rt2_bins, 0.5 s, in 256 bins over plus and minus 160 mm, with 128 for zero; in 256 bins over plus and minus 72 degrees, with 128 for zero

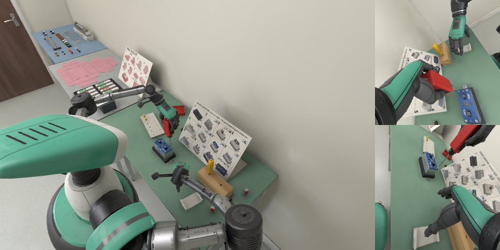R 336 11 133, 1 0 -100, 62 78 1, 96, tips 15 -12 123, 21 106 124, 4 106 125, -13 107 122, -28 104 102. L 444 225 264, 0 0 -100, -27 96 0, 36, tips 13 -21 124, 21 -71 126, 4 -73 126, -13 -63 121, -28 -66 109. Base. Camera 26 -442 1036, 45 55 -70, 77 -64 -1

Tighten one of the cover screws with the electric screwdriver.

0 128 128 128 128 128 128 0 128 128 128 128 128 128 128 128 128 128 128 128 128 128 128 128 129 124 128 128 128 200 130 128 128 129 128 127 128 128 128 128 128 128 128 128 128 128 128 128
